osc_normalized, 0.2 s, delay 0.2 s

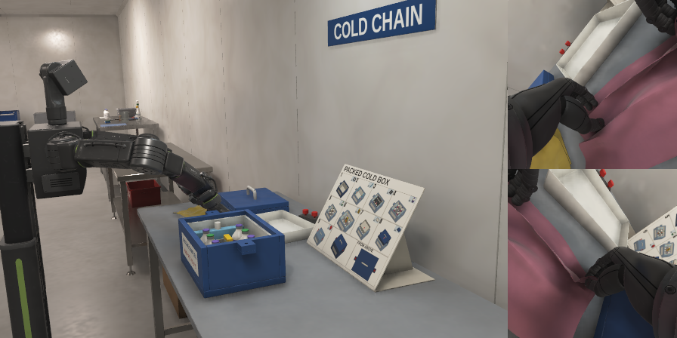R 558 -267 34, -15 -16 -98, 99 -9 -14, 0, tips 13 37 102, 17 47 105, 3 47 105, -10 43 102, -23 45 92. L 575 -100 16, 0 0 -100, -99 15 0, 24, tips 13 -21 105, 18 -57 105, 3 -58 105, -11 -58 102, -23 -59 92. Base. Camera 120 -1801 563, 33 92 -18, 94 -35 -4

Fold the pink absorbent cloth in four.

[0.000, 0.000, 0.000, 0.000, 0.000, 0.000, 0.99, 0.000, 0.000, 0.000, 0.000, 0.000, 0.000, 0.000, 0.000, 0.000, 0.000, 0.000, 0.000, 0.000, 0.000, 0.000, 0.000, 0.000, 0.000, 0.000, 0.000, 0.000, 0.70, 0.003, -0.023, -0.005, 0.000, 0.018, -0.003, 0.000, 0.007, 0.000, 0.000, 0.008, 0.000, 0.000, 0.007, 0.000, 0.000, 0.000, 0.000]
